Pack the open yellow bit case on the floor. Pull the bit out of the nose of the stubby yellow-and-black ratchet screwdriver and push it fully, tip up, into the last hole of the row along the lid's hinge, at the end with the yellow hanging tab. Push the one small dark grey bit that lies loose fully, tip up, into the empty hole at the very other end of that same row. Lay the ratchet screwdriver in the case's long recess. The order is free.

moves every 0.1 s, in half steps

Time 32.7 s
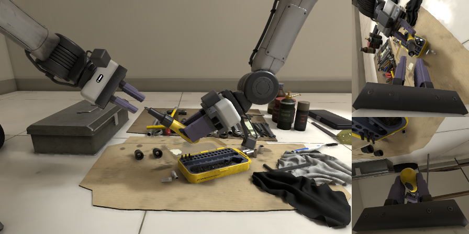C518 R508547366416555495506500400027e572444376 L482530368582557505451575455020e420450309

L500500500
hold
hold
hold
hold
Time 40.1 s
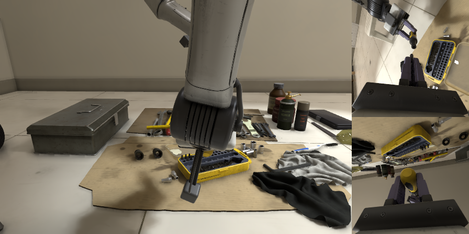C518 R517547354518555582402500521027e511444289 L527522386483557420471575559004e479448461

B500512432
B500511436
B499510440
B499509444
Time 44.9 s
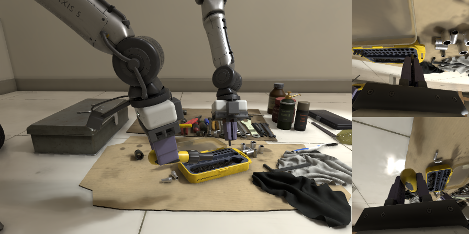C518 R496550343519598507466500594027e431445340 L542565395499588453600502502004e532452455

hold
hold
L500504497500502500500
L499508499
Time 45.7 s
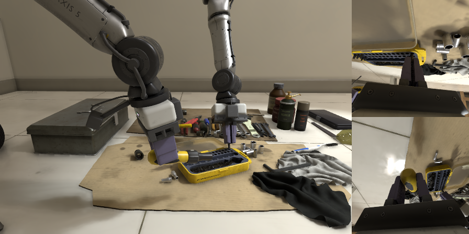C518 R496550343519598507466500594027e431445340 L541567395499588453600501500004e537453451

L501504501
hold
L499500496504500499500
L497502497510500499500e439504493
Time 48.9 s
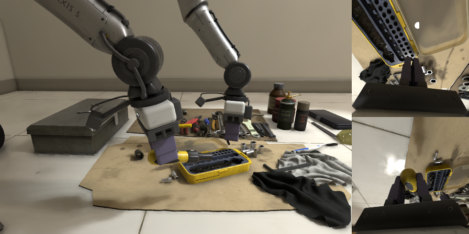C518 R496550343519598507466500594027e431445340 L542565395492598483530519594004e511451431

L501500504505432514500e503500497
L500500503505432517500e506502503
L503502506505434517500e506502503
L503500503506434516500e504502496
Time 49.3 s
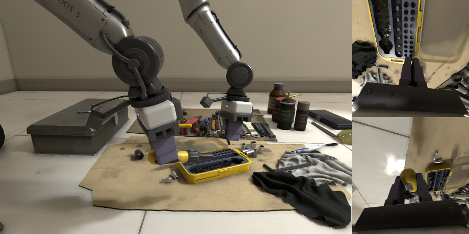C518 R496550343519598507466500594027e431445340 L543565396489598482481516597004e511451431

L503500500506432516500e504500496
L503500500506432516500e506500500
L501500501506436516500
L500500503505448514500e503500497
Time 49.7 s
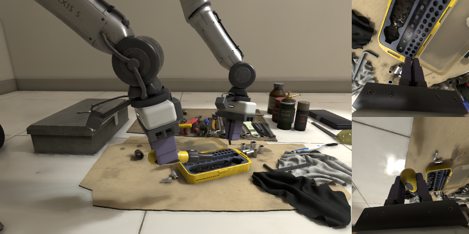C518 R496550343519598507466500594027e431445340 L543565397487597481437507578004e512451430

L501500501504460510500e504502504
L501500501503478506500
hold
hold
hold
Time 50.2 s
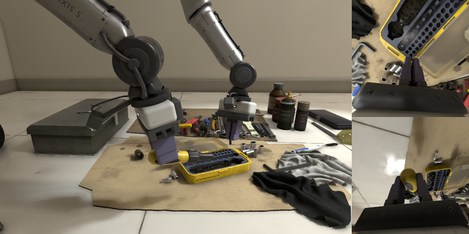C518 R496550343519598507466500594027e431445340 L543565397486597480424502564004e513452430

L500504500501502499500
L500508500504502496500
L500510500506500495500
L499510499
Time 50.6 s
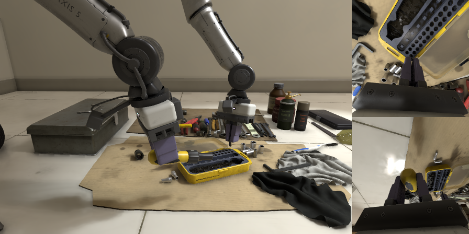C518 R496550343519598507466500594027e431445340 L543567397488598483424502565004e513452429

L499512501501500499500
L501512501
L501510501
L500508500
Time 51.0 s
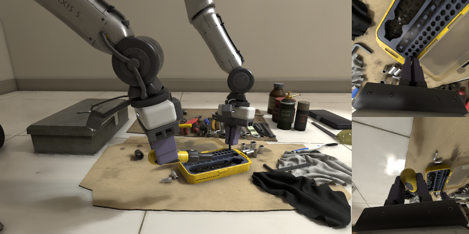C518 R496550343519598507466500594027e431445340 L543569397488598483424502565004e516452428

L500506500
L499506499
hold
L500500500
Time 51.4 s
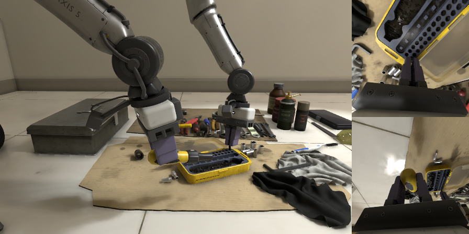C518 R496550343519598507466500594027e431445340 L543569397488598483424502565004e518452428

hold
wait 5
L500500500
L500500497499500499500
L500500497497500500500
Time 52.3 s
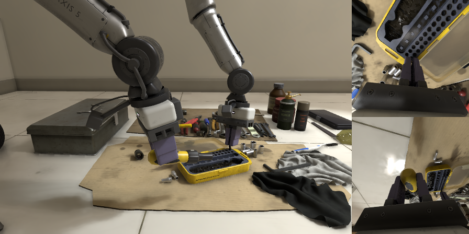C518 R496550343519598507466500594027e431445340 L543569397489598482424503565004e517452428

L499500499496500501500
L500500500496500504500
L499502499496500504500
L501502499494500505500
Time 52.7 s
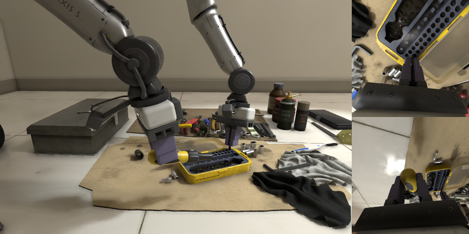C518 R496550343519598507466500594027e431445340 L543569396486597479424503565004e518452429

L500500500490500507500
L501500501488500508500
L500502503491500508500
L501502501491500508500
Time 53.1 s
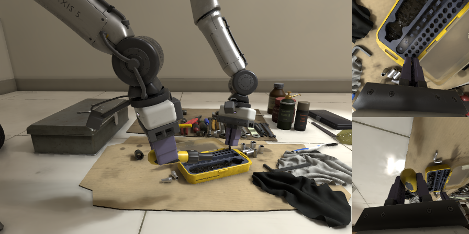C518 R496550343519598507466500594027e431445340 L543570397481594473424503565004e521453430

L500502500491500508500
L501502501491500508500
L501502501491500508500
L501502501491500508500
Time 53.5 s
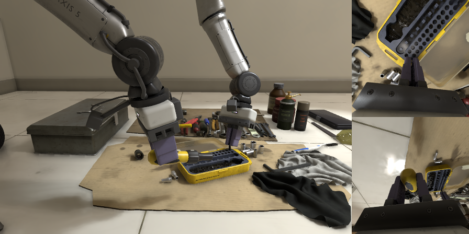C518 R496550343519598507466500594027e431445340 L543570397476591467423503564004e526453430

L500502500493500507500
L501504501494500505500
L503504500496500504500
L500504500
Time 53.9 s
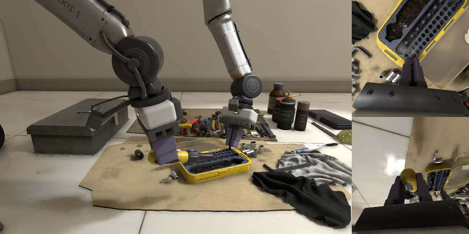C518 R496550343519598507466500594027e431445340 L543571397472589463423503564004e532453430

L500504500
hold
L500502500
hold
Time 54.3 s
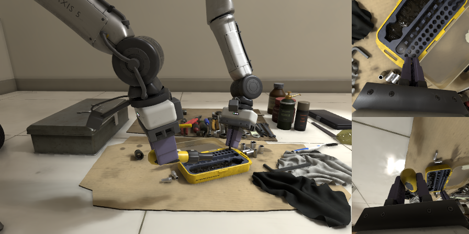C518 R496550343519598507466500594027e431445340 L543571397472589463423503564004e534453429

hold
hold
L500500500509502498500
L501500501516502494500
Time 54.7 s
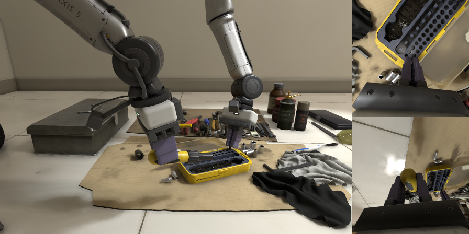C518 R496550343519598507466500594027e431445340 L543571397473590465424502565004e534453429

L500500500520502490500
L501500501519500485500
L501500501519500482500
L501502501519500482500
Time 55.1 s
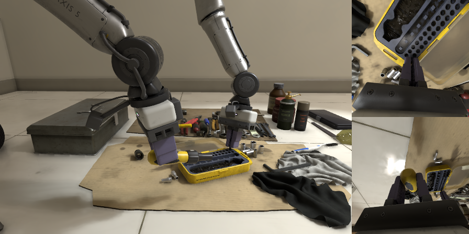C518 R496550343519598507466500594027e431445340 L544571397481596478424500565004e525453429

L501502501518500484500
L501502501518500484500
L501504501518500487500
L501504501513500491500
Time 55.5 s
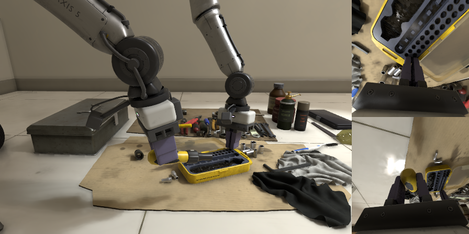C518 R496550343519598507466500594027e431445340 L544572397492599490424500565004e521452426

L501504501506500495500
L501502501503500497500
hold
L500502500
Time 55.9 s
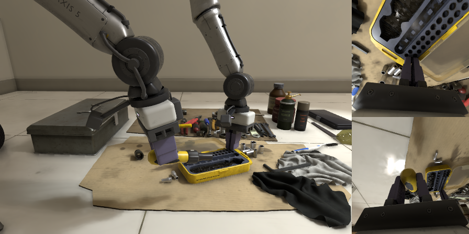C518 R496550343519598507466500594027e431445340 L544572397494600493424500565004e521452425

hold
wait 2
L500500500
hold
hold
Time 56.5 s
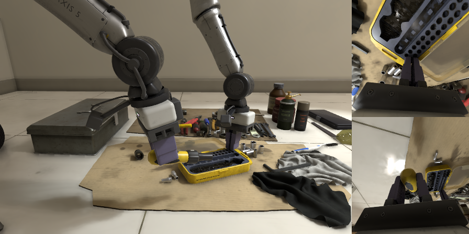C518 R496550343519598507466500594027e431445340 L544572397494600493424500565004e521452425

hold
L500500500500500500510
hold
hold
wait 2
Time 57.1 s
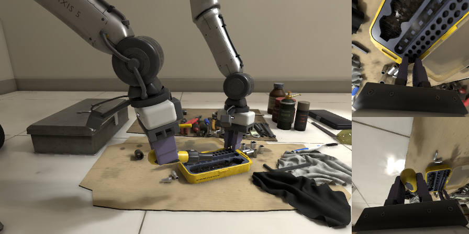C518 R496550343519598507466500594027e431445340 L544572397494600493424500565014e521452425

hold
L500498500
L500494500
L500484503499500499500
L504468510497500497500
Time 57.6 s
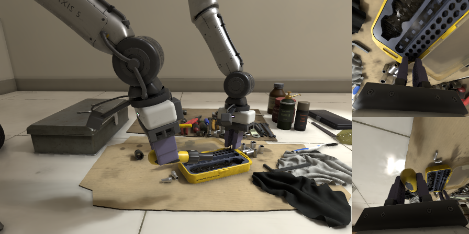C518 R496550343519598507466500594027e431445340 L544570397495600493424500565014e518452426

R501500504 L512454522493500493506e431494550
R509504516 L524442538488500484500e426490571
R524508532 L536436554484498477500e429486585
R543514556 L545430564480498472500
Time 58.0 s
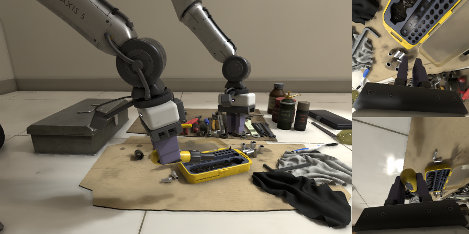C518 R498550345519598507466500594027e433446342 L548559404504599486424513564018e504450439

R557520570500502500500 L550428569479498471500
R565522579 L550430566477500472500
R565522579 L543440556480500475500
R561524575 L531456539485500481500
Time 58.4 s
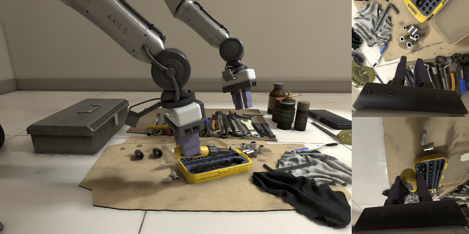C518 R509554359519598506467500594027e446450353 L557547415521594473428533561020e496445459

R551526562500502500500 L518474522491498487500
R537532540 L508488506
R520534522 L503498497499500499500
R508528509
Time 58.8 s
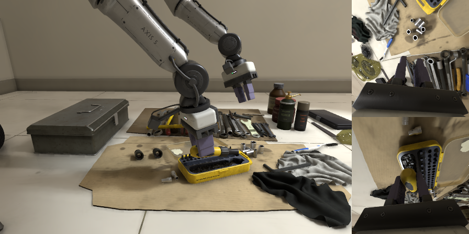C518 R519562371519598506468500595027e461451359 L560542420528591468430542558020e495444464

R501518501
L499500501
hold
hold
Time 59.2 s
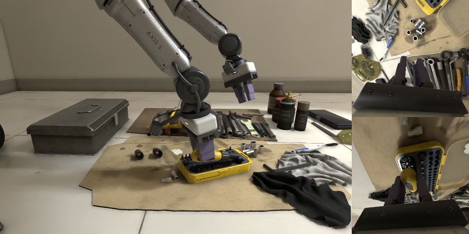C518 R519564371519598506468500595027e465451359 L560542420528591468430542558020e495444464

hold
R501506499501500499500
R500512500
R500520500502498496500
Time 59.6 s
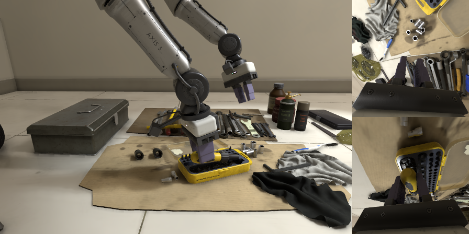C518 R519565371520598507468500595027e466452359 L560542420528591468430542558020e495444464

R499524501
R500522500
R500518500
R500512500
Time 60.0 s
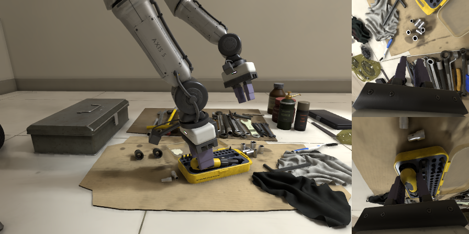C518 R519570371521597507467500594027e474452357 L560542420528591468430542558020e495444464

R500510500500500500510
R500504500500500500507
hold
hold
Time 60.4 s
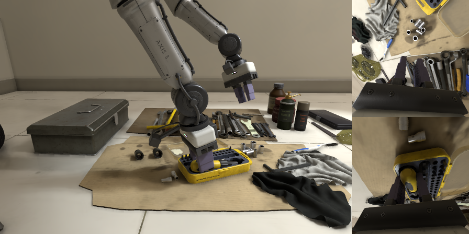C518 R519571371521597507467500594027e477452357 L560542420528591468430542558020e495444464

hold
hold
hold
hold
R500494500
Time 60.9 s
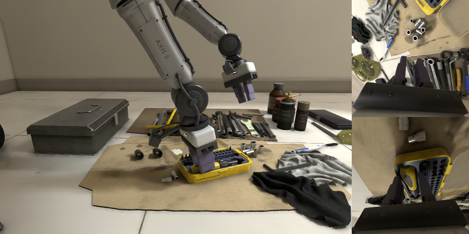C518 R519571371521597507467500594034e476452357 L560542420528591468430542558020e495444464

R499484499
R497464497503500497500
R495446494503500494500
R491426487506500489500
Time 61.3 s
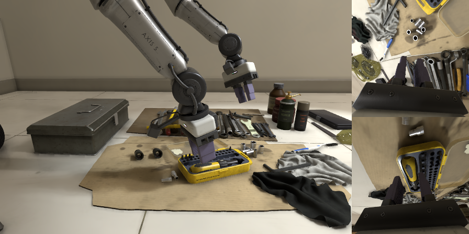C518 R519564370523597508467500594034e463452357 L560542420528591468430542558020e495444464

R488414481511500485500
R490410477512500481500
R491416478512500481500
R494434484509498483500
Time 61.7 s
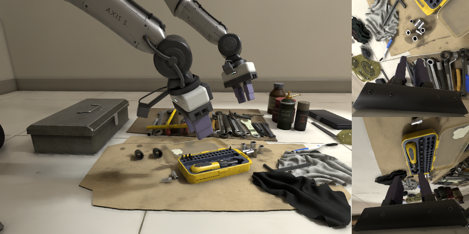C518 R516545366535592516467496594034e441448351 L560542419527591468430542558020e495444464

R496456490506498489500
R502480496503500494500
R503494500
hold
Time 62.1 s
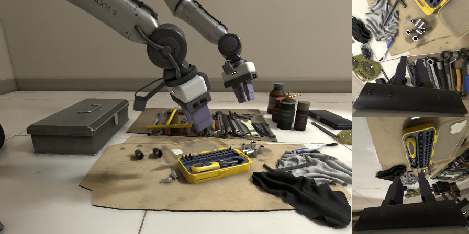C518 R516541365538591518466495594034e436447348 L560542420528591468430542558020e495444464

hold
hold
hold
hold
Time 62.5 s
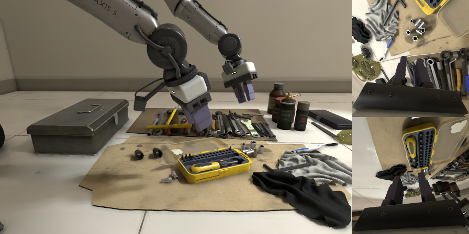C518 R516541365538591518466495594034e436447348 L560542419528591468430542558020e495444464

R500500500
hold
hold
hold
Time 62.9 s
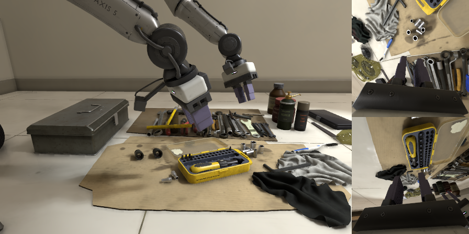C518 R516541365538591518466495594034e436447348 L560542420528591468430542558020e495444464

hold
hold
hold
hold
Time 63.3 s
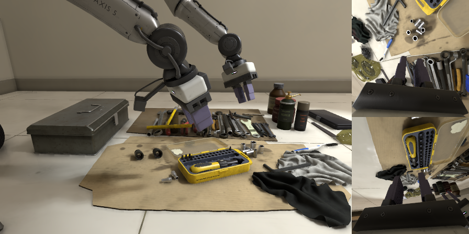C518 R516541365538591518466495594034e436447348 L560542420528591468430542558020e495444464

done
